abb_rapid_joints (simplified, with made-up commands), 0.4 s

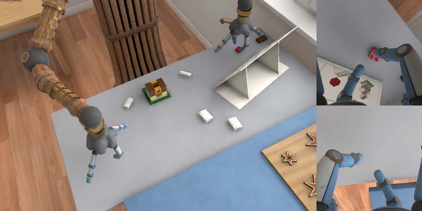R joints 58 59 -83 84 58 -92 -15, 718 -417 124, 0 0 -100, 79 61 0, 41, tips 0 -31 179, 144 0 159, 0 30 178, -146 0 158. L joints 82 96 -142 123 61 -44 48, 376 494 64, 0 0 -100, -100 3 0, 41, tips 0 30 179, 146 0 158, 0 -31 178, -146 0 157. Torso joints 423. Base. Camera 1342 -357 1197, -56 18 -81, 42 90 -9
T_ROB_R: MoveAbsJ [58.1,58.9,-83.4,83.5,58.3,-91.9,-14.7], v10, fine, tool0;
T_ROB_R: g_MoveTo 40.9;
T_ROB_R: Set_thumb [0.0,-30.6,179.1];
T_ROB_R: Set_index [144.4,0.0,159.1];
T_ROB_R: Set_middle [0.2,29.9,178.4];
T_ROB_R: Set_ring [-145.9,0.0,157.8];
T_ROB_L: MoveAbsJ [82.0,96.3,-141.9,122.8,61.3,-43.8,48.3], v10, fine, tool0;
T_ROB_L: g_MoveTo 41.4;
T_ROB_L: Set_thumb [0.0,30.5,178.8];
T_ROB_L: Set_index [146.1,-0.2,157.5];
T_ROB_L: Set_middle [0.1,-30.5,178.4];
T_ROB_L: Set_ring [-145.9,0.0,157.3];
Set_torso [423.4];
Set_base [0.0,0.0,0.0];

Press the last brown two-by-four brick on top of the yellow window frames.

T_ROB_R: MoveAbsJ [58.0,59.5,-83.7,83.4,58.9,-91.7,-14.5], v10, fine, tool0;
T_ROB_R: Set_index [146.9,0.0,157.3];
T_ROB_R: Set_middle [0.2,29.5,178.4];
T_ROB_R: Set_ring [-145.5,0.0,158.0];
T_ROB_L: MoveAbsJ [91.6,93.2,-137.6,114.6,69.1,-45.8,40.0], v300, fine, tool0;
T_ROB_L: g_MoveTo 41.7;
T_ROB_L: Set_thumb [0.0,30.4,178.8];
T_ROB_L: Set_index [145.6,-0.2,157.3];
T_ROB_L: Set_middle [0.1,-30.6,178.4];
Set_torso [420.7];
Set_base [0.1,0.0,0.0];
